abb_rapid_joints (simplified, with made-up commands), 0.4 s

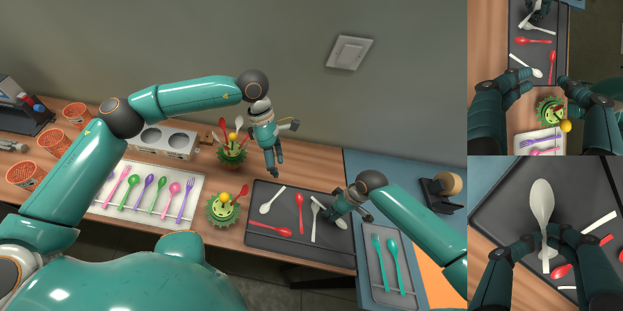R joints 72 89 -74 106 94 -72 -114, 419 -396 884, -1 1 -100, -84 54 2, 3, tips 0 -12 146, 12 9 146, -12 8 147. L joints 107 24 -63 72 -65 81 -102, 423 -156 1092, -24 -44 -86, -96 -3 29, 35, tips 0 27 146, 12 -26 147, -12 -26 147. Torso joints 470. Base. Camera 105 -93 1588, 54 10 -84, 25 -97 5
T_ROB_R: MoveAbsJ [72.2,89.4,-73.6,106.4,93.8,-72.0,-113.7], v10, fine, tool0;
T_ROB_R: g_MoveTo 3.3;
T_ROB_R: Set_thumb [0.0,-11.7,145.6];
T_ROB_R: Set_index [11.5,9.1,146.2];
T_ROB_R: Set_middle [-11.5,8.3,146.7];
T_ROB_L: MoveAbsJ [107.1,24.0,-63.3,72.3,-64.6,81.0,-102.0], v10, fine, tool0;
T_ROB_L: g_MoveTo 35.2;
T_ROB_L: Set_thumb [0.0,26.6,145.7];
T_ROB_L: Set_index [11.5,-25.7,146.7];
T_ROB_L: Set_middle [-11.5,-25.8,146.6];
Set_torso [470.3];
Set_base [0.0,0.0,0.0];

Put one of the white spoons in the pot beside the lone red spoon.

T_ROB_R: MoveAbsJ [76.6,89.9,-74.1,103.5,102.2,-76.0,-103.3], v80, fine, tool0;
T_ROB_R: g_MoveTo 0.0;
T_ROB_R: Set_thumb [0.0,-3.0,141.9];
T_ROB_R: Set_index [11.5,2.4,143.9];
T_ROB_R: Set_middle [-11.5,1.0,143.7];
T_ROB_L: MoveAbsJ [105.6,25.4,-62.8,74.9,-64.5,77.1,-95.1], v30, fine, tool0;
T_ROB_L: g_MoveTo 35.4;
T_ROB_L: Set_thumb [0.0,26.7,145.7];
T_ROB_L: Set_index [11.5,-25.8,146.6];
T_ROB_L: Set_middle [-11.5,-25.9,146.5];
